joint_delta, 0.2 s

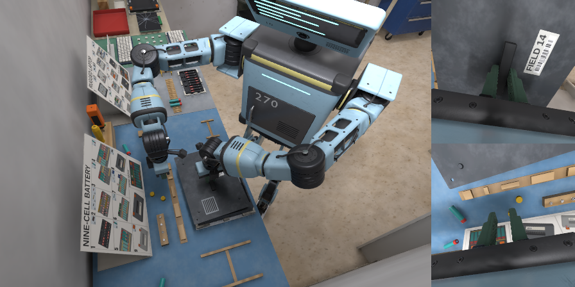R joints 102 46 -107 97 -91 73 -90, 477 -265 141, 0 0 -100, 64 77 0, 22. L joints 99 -9 -113 80 91 -67 -38, 373 -112 93, 0 0 -100, -80 60 0, 18. Torso joints 503. Base. Camera 781 131 988, -51 -29 -81, -55 84 5

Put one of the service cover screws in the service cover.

R485414518328531508412500 L496489499495497500488482 B500500500
